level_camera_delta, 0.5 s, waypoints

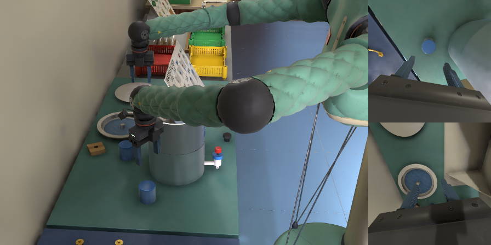R -178 857 1770, 0 100 0, 100 0 1, 57. L -116 874 1238, 1 100 1, 65 -1 76, 72. Base. Camera 1058, 0 52 86, 100 0 0

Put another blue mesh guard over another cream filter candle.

R500499500500500500500 L491635501500497502500 B500500500
